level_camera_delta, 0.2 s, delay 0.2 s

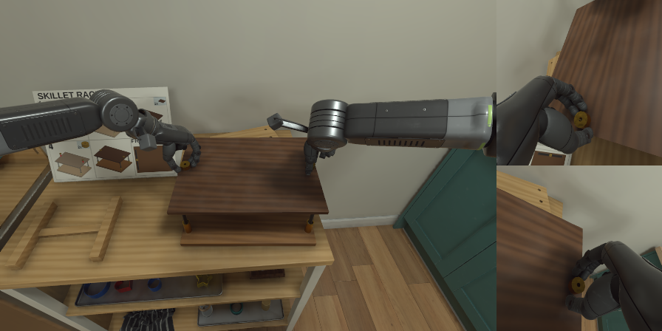R 163 437 459, 0 100 0, 32 0 95, 31, tips 15 24 125, 23 69 126, 6 70 126, -10 42 59, -22 41 53. L -168 437 458, 0 100 0, -78 0 -63, 27, tips 17 -26 124, 24 -68 125, 6 -68 125, -10 -42 57, -22 -41 52. Base. Head 0 44. Camera 1129, 0 69 72, 100 0 0

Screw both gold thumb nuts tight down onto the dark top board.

R502500501500426501499t500500500i500500500m501500500r500499506l501499505 L502500500500436500502t499501500i500499500m501499500r500502508l501501506 B500500500
